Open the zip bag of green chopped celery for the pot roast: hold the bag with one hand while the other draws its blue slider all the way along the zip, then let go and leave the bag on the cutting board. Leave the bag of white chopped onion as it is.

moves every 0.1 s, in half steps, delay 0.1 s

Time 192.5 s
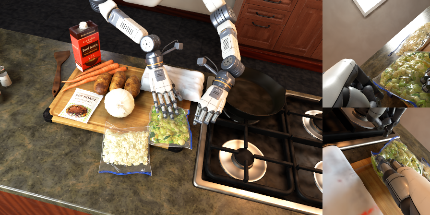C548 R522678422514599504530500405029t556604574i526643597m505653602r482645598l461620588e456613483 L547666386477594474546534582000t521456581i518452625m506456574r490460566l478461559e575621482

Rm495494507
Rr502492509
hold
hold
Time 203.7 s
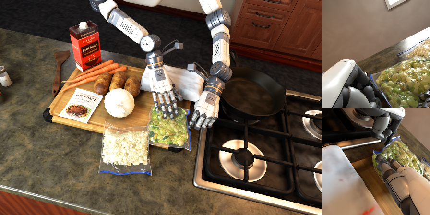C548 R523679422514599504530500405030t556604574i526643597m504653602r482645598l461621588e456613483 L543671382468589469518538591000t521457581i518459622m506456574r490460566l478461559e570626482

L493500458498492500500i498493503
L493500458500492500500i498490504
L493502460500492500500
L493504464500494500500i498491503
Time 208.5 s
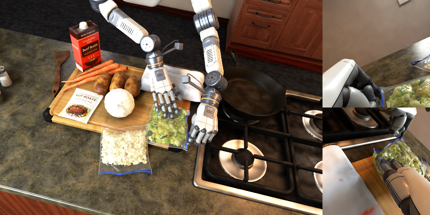C548 R523679422514599505530500404030t556604574i526643597m504653602r483645598l461621588e456613483 L541670367471589465509539592000t521456581i517453624m506456574r490460566l478461559e556620469

hold
Rm493493507r503495505
hold
Li500501500
hold
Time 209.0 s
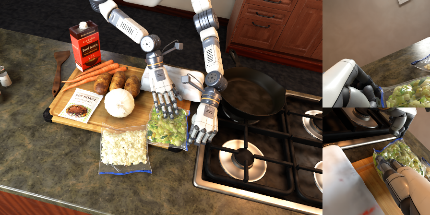C548 R523679422514599505530500404029t556604574i526643597m504653602r483645598l461621588e456613483 L541670367471589465509539592000t521456581i517452624m506456574r490460566l478461559e556620469

Rm493494506 Li500502499
hold
hold
Li500502499
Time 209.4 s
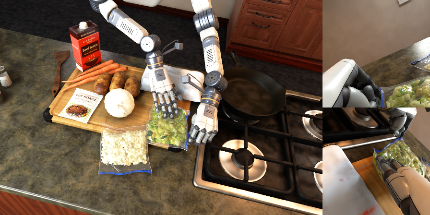C548 R523679422514599505530500404029t556604574i526643597m504653603r483645597l461621588e456613483 L541670367471589465509539592000t521456581i518454623m506456574r490460566l478461559e556620469

Li500503499
Rm493495505 Li501504499
Li501504498
hold
Li500504498
Rr502496505 Li500504499
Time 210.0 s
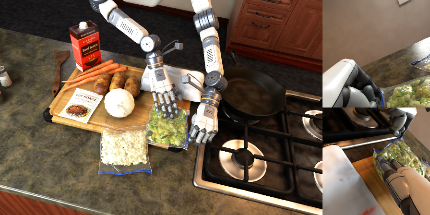C548 R523679422514599505530500404029t556604574i526643597m504653603r483645597l461621588e456613483 L541670367471589465509539592000t521456581i518458622m506456574r490460566l478461559e556620469

Rm494495505 Li501504498
Li501504498
Rr502495505l500499500
Rm494496505 Li500501500
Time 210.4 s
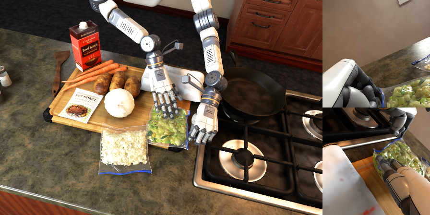C548 R523679422514599505530500404029t556604574i526643597m504653602r483645598l461620588e456613483 L541670367471589465509539592000t521456581i519461621m506456574r490460566l478461559e556620469

Rl499502497
Rl499504495 Li499498500
Rm494496504l499505494 Li499500500
Rm494496503l500503496 Li499498501
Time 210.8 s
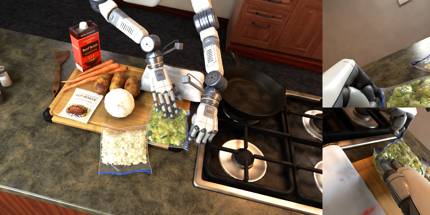C548 R522679422514599505530500404029t556604574i526643597m504653603r483645597l460621588e456613483 L541670367471589465509539592000t521456581i518459622m506456574r490460566l478461559e556620469

Rm494496503l500502497
Rm495495503r501496505l500499500 Li499499500
Rl500499500
Rm495497500r500496505l499503496 Li499499500
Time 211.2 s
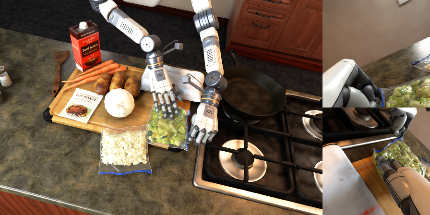C548 R522679422514599505530500404029t556604574i526643597m504653602r483645598l461619590e456613483 L541670367471589465509539592000t521456581i518457622m506456574r490460566l478461559e556620469

Rl499504495
Rm495496503r500495505
Rm495495505
hold
Rm496495506 Li500501499
hold
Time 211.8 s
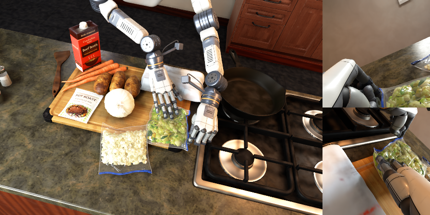C548 R523679422514599505530501405029t556604574i526643597m504652602r483645597l461621588e456613483 L541670367471589465509539592000t521456581i518457622m506456574r490460566l478461559e556620469

Rm496495506r499495505 Li500502499
Rm496496505
Li500502499
Rm496497504 Li500503499
hold
Rm497497504r498495505 Li500503499
hold
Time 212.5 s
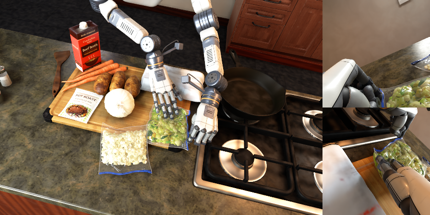C548 R523679422514599505530501405030t556604574i526643597m503654602r483645597l461621588e456613483 L541670367471589465509539592000t521456581i519460621m506456574r490460566l478461559e556620469

Rr498495506
Li500501499
hold
Rm498496504 Li500499500
Rr498495505
Rm498497503
Li500501500
Rr497495505
Li500502499
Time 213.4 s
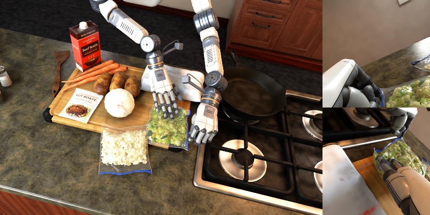C548 R523679422514599505530501405030t556604574i526643597m504653602r483645598l460621588e456613483 L541670367471589465509539592000t521456581i518459621m506456574r490460566l478461559e556620469

hold
Rm499497503
hold
Rr497496504
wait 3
Rr496496504
Rm499497503
Rr496497504
hold
Rl500499500 Li500501500
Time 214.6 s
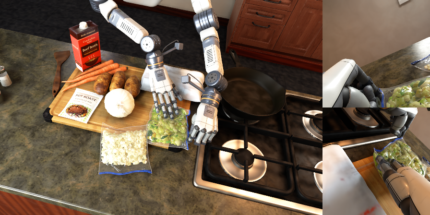C548 R523679423514599505530501405030t556604574i526643597m504653602r483645598l460621588e456613483 L541670367471589465509539592000t521456581i519460621m506456574r490460566l478461559e556620469

Rr496497503
Rl500502497
Rl499504495
Rr496497502l499505494
Rl499503495 Li500500499
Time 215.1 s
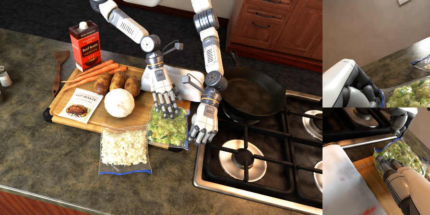C548 R523679423514599505530501405030t556604574i526643597m504653602r483644598l461620589e456613483 L541670367471589465509539592000t521456581i519460621m506456574r490460566l478461559e556620469

Rl500502497
Rm499497504r496498502l500499500 Li500499500
hold
Rl499502497 Li500501500
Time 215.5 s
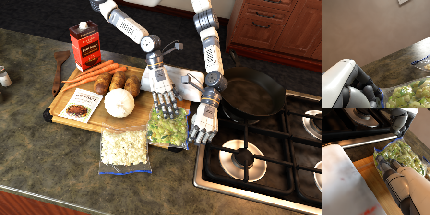C548 R523679423514599505530501405030t556604574i526643597m504654601r482644598l461620589e456613483 L541670367471589465509539592000t521456581i519459621m506456574r490460566l478461559e556620469

Rl499504495
Rl500504494 Li500502499
Rr496498502l500503496
Rl500499500
hold
Rm499496505r496499502l499502497 Li500501500
Rl499504494
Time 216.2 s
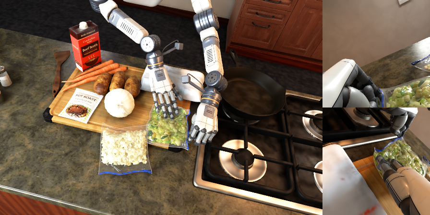C548 R523679423514599505530501404030t556604574i526643597m504654601r482644598l461619590e456613483 L541670367471589465509539592000t521456581i519460620m506456574r490460566l478461559e556620469

Rl499505494
Rr496499501l500503496
Rm500496504r495500499l500499500
Rl500499500
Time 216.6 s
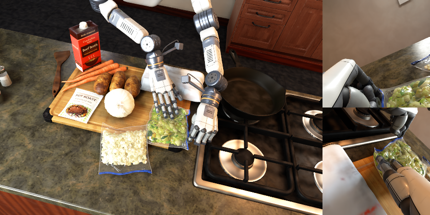C548 R523679423514599505530501404030t556604574i526643597m504654602r482645598l460621587e456613483 L541670367471589465509539592000t521456581i519460621m506456574r490460566l478461559e556620469

Rl500502497 Li500500499
Li499500500
Rm499496504r496500499 Li500499500
Rr496500498l499503496
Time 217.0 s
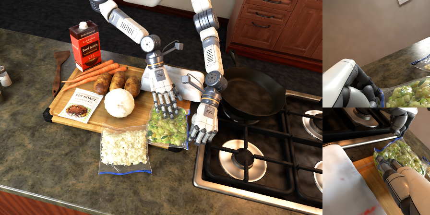C548 R523679423514599505530501404030t556604574i526643597m504653602r482644599l461620589e456613483 L541670367471589465509539592000t521456581i519460621m506456574r490460566l478461559e556620469

Rr496500498
Rr496500497 Li500501500
Rr496501497
Rr496502495 Li500502499
Rr496500497
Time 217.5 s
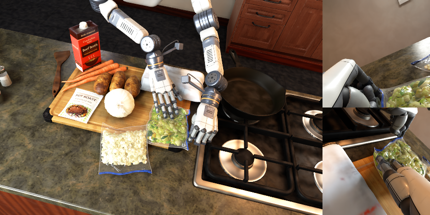C548 R523679423514599506530501404030t556604574i526643597m505654601r482645596l460621588e456613483 L541670367471589465509539592000t521456581i519460621m506456574r490460566l478461559e556620469

Rr496499500
Rr496498501
Rm499495506r496498503l500503496
Rr496497504l500503495
Rr497497504l500503494
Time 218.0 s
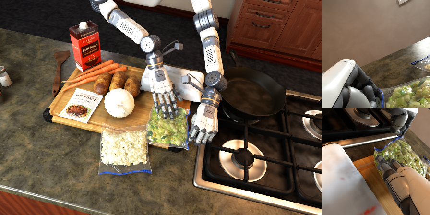C548 R523679423514599506530502405030t556604574i526643597m505654601r482646594l461621587e456613483 L541670367471589465509539592000t521456581i519461620m506456574r490460566l478461559e556620469

Rr497497504l499503495
Rr497496505l500499500
Rm499494506r497496506
Li500501500
Rr497497504l499503496
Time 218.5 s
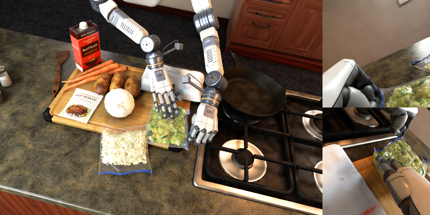C548 R523679423514599506530501405029t556604574i526643597m505653602r482645597l461619590e456613483 L541670367471589465509539592000t521456581i519461621m506456574r490460566l478461559e556620469

Rm498495505l499504494
Rl499504494
Rm498496505l499503496
Li499500500
Rr497497504l500499501 Li500499500
Rl500502497
